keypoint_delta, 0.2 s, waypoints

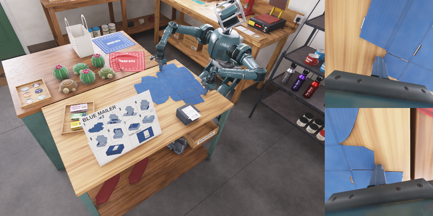R 28 1041 1475, 4 100 -3, -57 4 82, 0. L 372 1041 1174, -13 99 -3, -57 -5 82, 0. Base. Camera 1054, 3 72 69, 100 -4 0

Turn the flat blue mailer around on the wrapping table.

R490504473499500498499500498 L516504519517502518522502511 B500500500
